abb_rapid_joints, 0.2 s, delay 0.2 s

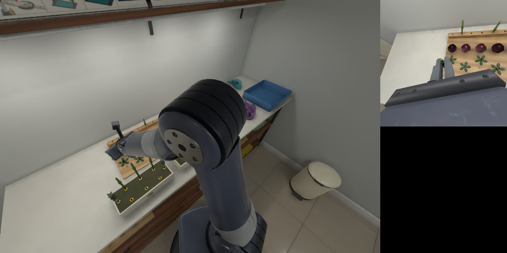R joints -50 28 100 -3 2 2, 418 430 260, 49 58 -65, 77 -64 0, 8. Torso joints 548. Base. Camera 20 146 774, 69 -8 -72, -11 -99 0
MoveAbsJ [-50.3,28.0,100.4,-2.5,2.2,2.5], vmax, fine, tool0;
g_MoveTo 7.7;
Set_torso [547.5];
Set_base [0.0,0.0,0.0];

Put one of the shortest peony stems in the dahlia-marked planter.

MoveAbsJ [-57.3,19.4,114.3,-3.5,-4.4,3.3], vmax, fine, tool0;
g_MoveTo 0.5;
Set_base [0.1,-0.1,0.0];
